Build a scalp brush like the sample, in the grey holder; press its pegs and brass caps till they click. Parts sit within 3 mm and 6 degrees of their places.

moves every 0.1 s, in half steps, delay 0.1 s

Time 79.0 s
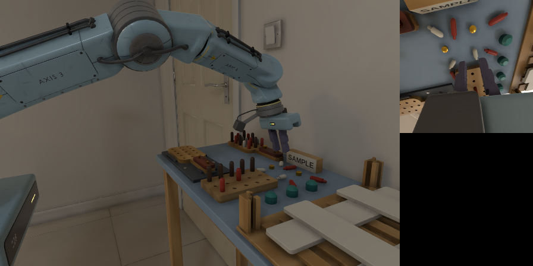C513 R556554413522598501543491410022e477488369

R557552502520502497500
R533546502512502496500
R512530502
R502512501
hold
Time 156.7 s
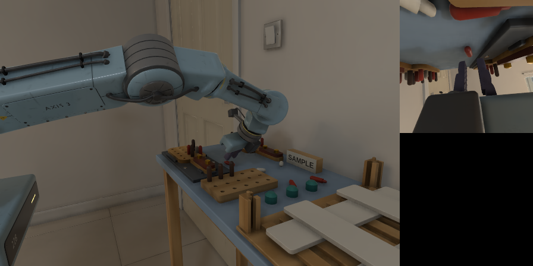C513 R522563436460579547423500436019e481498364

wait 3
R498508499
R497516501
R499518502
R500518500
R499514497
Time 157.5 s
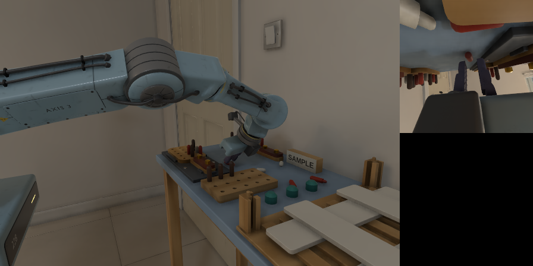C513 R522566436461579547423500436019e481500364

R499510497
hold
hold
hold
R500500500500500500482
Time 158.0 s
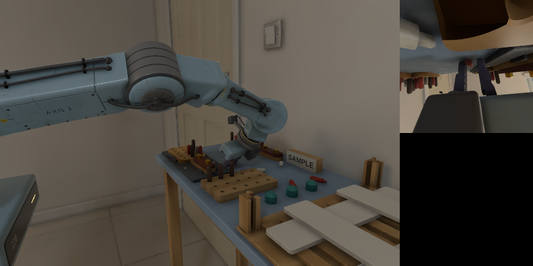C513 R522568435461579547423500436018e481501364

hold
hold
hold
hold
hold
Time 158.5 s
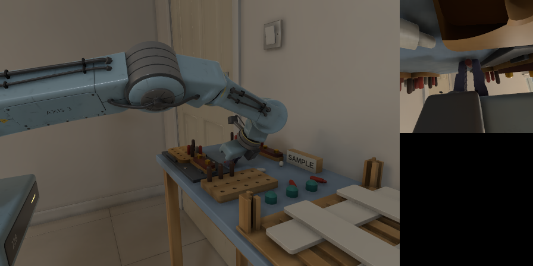C513 R522568435461579547423500436010e481501364

R499492502
R497478501e498488493
R494456504496498494500e495466496
R491434507489496489500
R481420516480496484500
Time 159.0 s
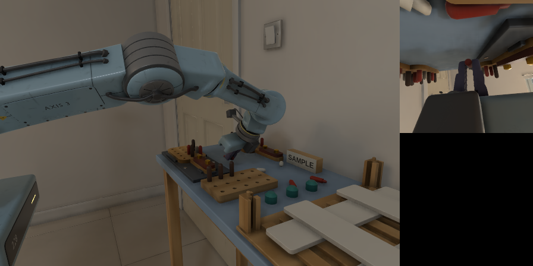C513 R520556437464583542424500435010e480493364

R475424521475496480500
R474440524472494477500
R474464524471494474500
R474486524471494474500
R475496523473494475500
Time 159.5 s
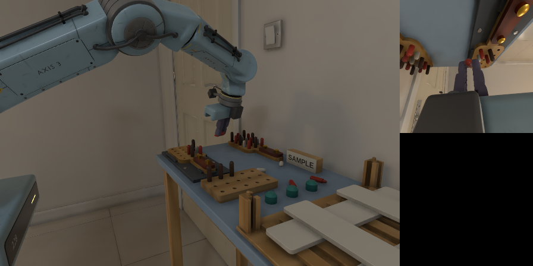C513 R514545443482596520427500431010e470473376

R476500525473494475500e467468548
R476500525474494473500
R474500524474494473500
R473498526474494473500
R476498525474494473500
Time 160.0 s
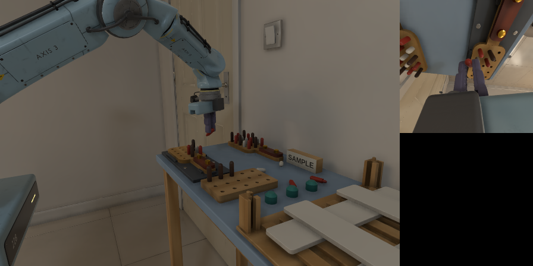C513 R506545450509599492432500427010e459465390

R476500525474494471500
R474498524474494471500
R474496524476494472500
R473498526476494472500
R475498527476494472500
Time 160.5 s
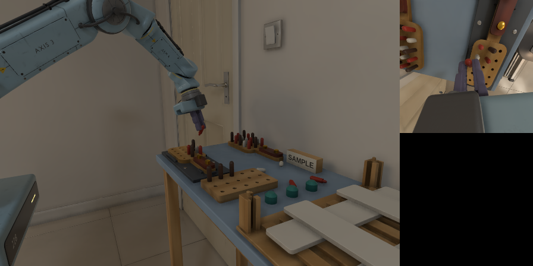C513 R499545457536589471437500423010e446462407

R475496527474494471500
R475496527475494469500e454516555
R473500526477494470500
R473506526478494473500
R478522524481496476500
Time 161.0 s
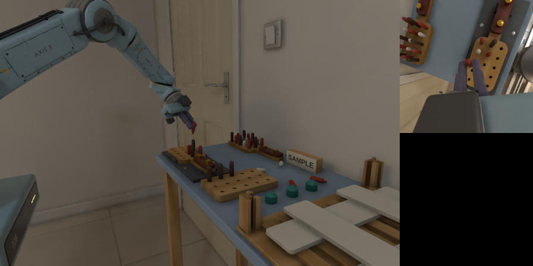C513 R493545463557570458441500419010e433466422

R485546518487496482500
R493554508493498489500
R496542500
R500524500
R500510500
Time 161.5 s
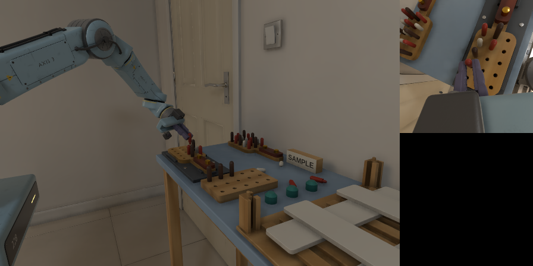C513 R491556466564562454442500419010e430475429

hold
hold
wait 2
R500506500501500503500
R500512500
R500516500502500501500
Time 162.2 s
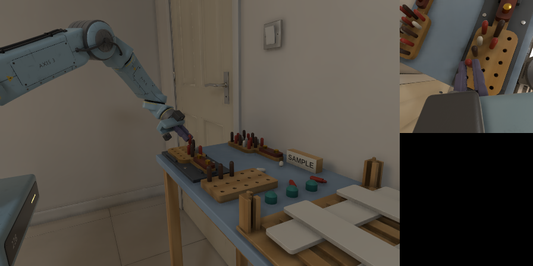C513 R490556466563563455442500419010e431476429

R500516500
R501516498
R501518498501500503500
R499524497500500504500
R500528496500500504500
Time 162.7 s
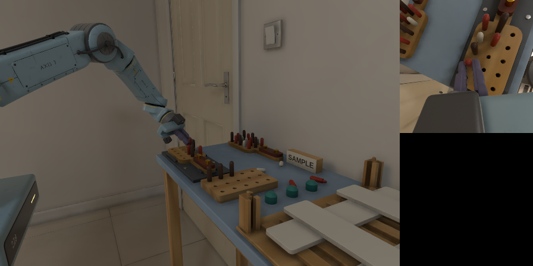C513 R490560466563563455442501419010e432478430

R500526496500500504500
R500516496
R501512498499500502500
R500506500500500500500
R500506500500500500500
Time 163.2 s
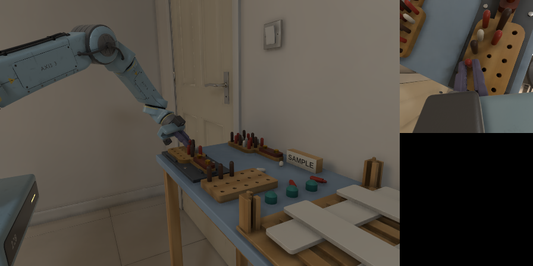C513 R490561466564563455442500418010e431478430

hold
hold
R500500500500500500500
hold
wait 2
R500500500500500500510
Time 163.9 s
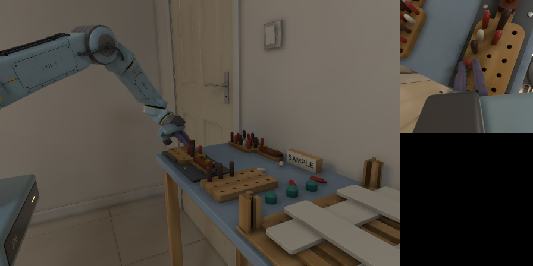C513 R490561466564563455442500418010e431478430

R500500500500500500508
hold
hold
R500496500
R502484501
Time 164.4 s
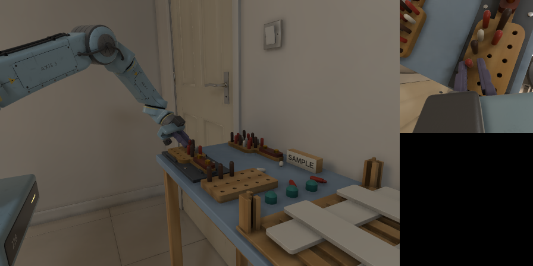C513 R490561466564563455442500418019e431478430

R502466501
R502442501501500503500
R509436493504498506500
R528454476508496512500
R550480459512494519500
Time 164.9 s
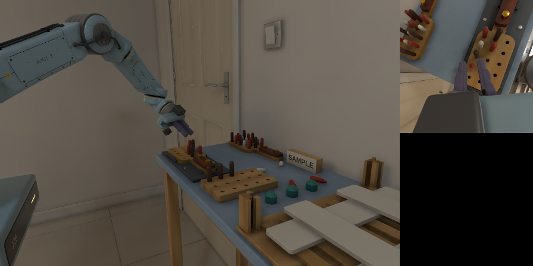C513 R493548464561567458444500417019e432468424

R563494445516490525500
R571500437519488529500
R571504435519488530500e575482408
R571506437518490532500e575496408
R573504435518490532500e570506411
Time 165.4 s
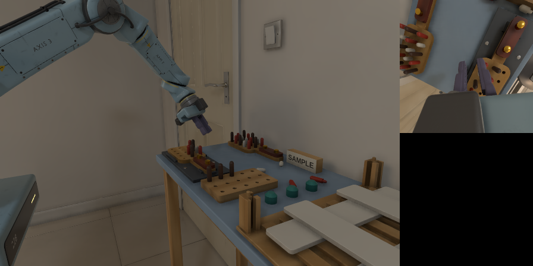C513 R512548447543587476452500412019e450462401

R571504435516488532500e566518414
R571504435515488533500
R571508435515488533500
R569520436515488533500
R563538440512488530500
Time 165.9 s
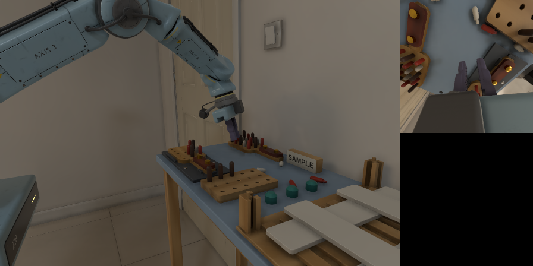C513 R530549431519598492461500408019e468472380

R556556448509490527500
R543562460507492522500
R523548479504496512500
R509526493
R503512499
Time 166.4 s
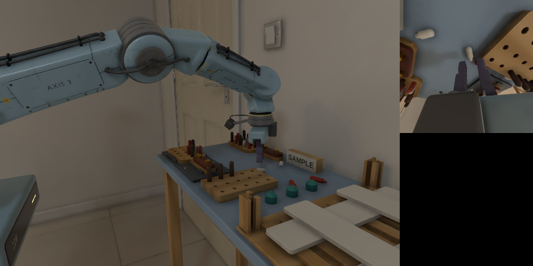C513 R541562421500600500467500406019e476490377

hold
hold
hold
hold
R499508502502500501500
R497518501
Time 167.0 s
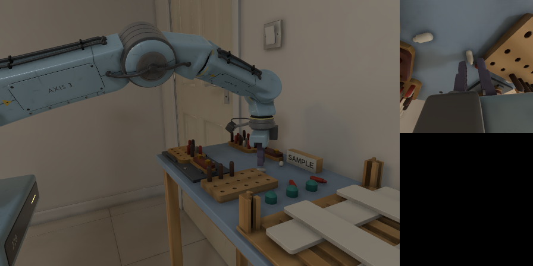C513 R541564421500600500467500406019e476490377

R498524499
R500522500
R501518498
R499514497
hold
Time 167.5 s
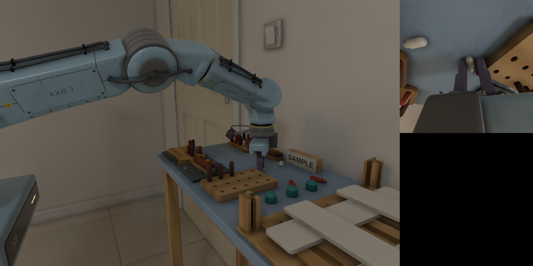C513 R541569421500600500467500406019e477493377

hold
hold
hold
R500500500500500500482
hold
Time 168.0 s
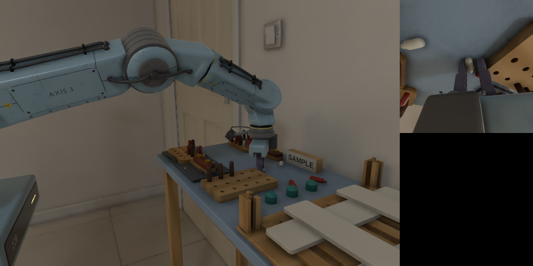C513 R541569420500600500467500406015e477493377

hold
hold
hold
hold
R500494500
